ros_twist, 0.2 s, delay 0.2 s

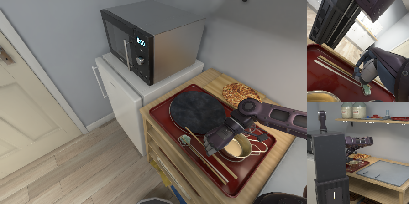R 276 -250 888, -10 24 -97, -37 89 26, 0, tips 14 30 90, 16 45 91, 5 37 53, -9 36 47, -18 35 43. Base. Head -10 48. Camera 126 -18 1383, 65 -11 -75, -17 -98 0

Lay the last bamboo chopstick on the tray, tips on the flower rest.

twist: {linear: {x: 0.006, y: 0.000, z: -0.087}, angular: {x: 0.02, y: 0.04, z: 0.04}}
gripper: {position: 0.000}
thumb: {thumb_x: 0.000, thumb_y: 0.000, thumb_z: 0.000}
index: {index_x: 0.000, index_y: 0.000, index_z: 0.000}
middle: {middle_x: 0.000, middle_y: 0.000, middle_z: 0.000}
ring: {ring_x: 0.000, ring_y: 0.000, ring_z: 0.000}
little: {little_x: 0.000, little_y: 0.000, little_z: 0.000}
cmd_vel: {linear: {x: 0.000, y: 0.000}, angular: {z: 0.00}}
head: {pan: 0.00, tilt: 0.00}
